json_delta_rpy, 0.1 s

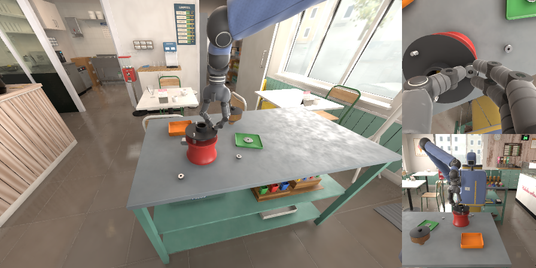R 657 -138 1029, 0 0 -100, -45 -89 0, 9, tips 0 -17 176, 15 15 177, -15 14 177. Camera 143 -15 1336, 82 -10 -57, -12 -99 0

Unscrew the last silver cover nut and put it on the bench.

{"arm": {"position": {"x": -0.6, "y": 0.4, "z": 0.3}, "rotation": {"roll": 0.0, "pitch": 0.0, "yaw": 10.8}, "grip": 0.00}}
